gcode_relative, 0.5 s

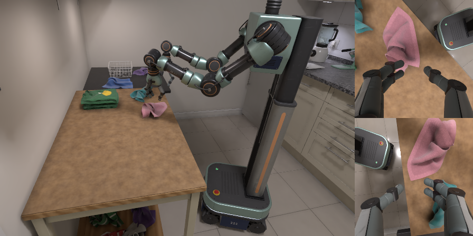R 588 -104 139, 0 21 -98, 93 36 7, 41, tips 0 -30 145, 12 29 147, -12 29 147. L 587 110 142, 0 -21 -98, -93 37 -8, 40, tips 0 29 145, 12 -28 147, -12 -28 146. Base. Camera 298 1155 632, 13 -86 -50, -98 -18 5

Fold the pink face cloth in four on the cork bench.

T1 G91 G1 X7.7 Y7.2 Z-74.4 A-1.8 B-1.3 C6.9 S41.9
T2 G91 G1 X2.1 Y10.6 Z-55.8 A1.6 B-2.5 C-5.2 S38.2
T2 M100 (thumb) 0.0 3.2 0.6
T2 M100 (index) 0.0 -3.3 0.6
T2 M100 (middle) 0.0 -1.8 1.5
